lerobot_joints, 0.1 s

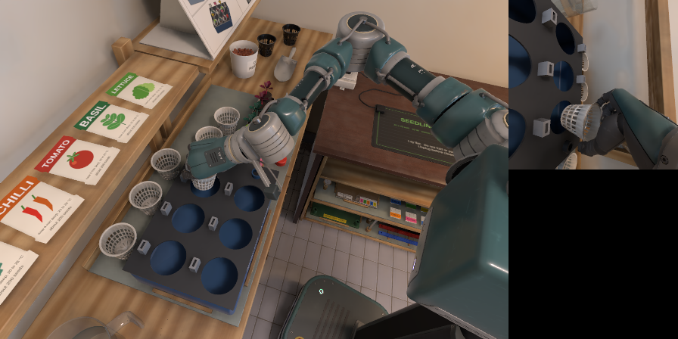R joints 93 30 -100 115 38 -68 30, 562 20 181, 52 -34 -79, 55 84 0, 48, tips 15 2 124, 15 87 125, 6 44 68, -10 41 61, -22 40 55. Torso joints 680. Base. Camera 277 320 731, 26 -53 -81, -87 -50 5
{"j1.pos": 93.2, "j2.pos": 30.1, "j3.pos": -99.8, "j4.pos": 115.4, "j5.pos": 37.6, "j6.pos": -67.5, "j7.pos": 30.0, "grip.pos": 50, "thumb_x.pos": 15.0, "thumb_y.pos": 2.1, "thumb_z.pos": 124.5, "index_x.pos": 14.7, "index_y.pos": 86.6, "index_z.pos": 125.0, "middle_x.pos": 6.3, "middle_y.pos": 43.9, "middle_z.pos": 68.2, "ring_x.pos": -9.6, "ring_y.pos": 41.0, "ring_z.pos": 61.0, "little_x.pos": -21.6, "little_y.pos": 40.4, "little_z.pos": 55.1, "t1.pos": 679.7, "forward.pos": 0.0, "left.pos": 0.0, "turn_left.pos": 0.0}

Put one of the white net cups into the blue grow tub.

{"j1.pos": 92.8, "j2.pos": 29.7, "j3.pos": -100.1, "j4.pos": 115.0, "j5.pos": 37.4, "j6.pos": -67.7, "j7.pos": 29.8, "grip.pos": 35, "thumb_x.pos": 14.9, "thumb_y.pos": 6.5, "thumb_z.pos": 124.4, "index_x.pos": 14.9, "index_y.pos": 82.4, "index_z.pos": 125.1, "middle_x.pos": 6.3, "middle_y.pos": 43.9, "middle_z.pos": 68.7, "ring_x.pos": -9.7, "ring_y.pos": 41.1, "ring_z.pos": 61.5, "little_x.pos": -21.3, "little_y.pos": 40.4, "little_z.pos": 55.1, "t1.pos": 679.6, "forward.pos": -0.2, "left.pos": 0.1, "turn_left.pos": 0.0}
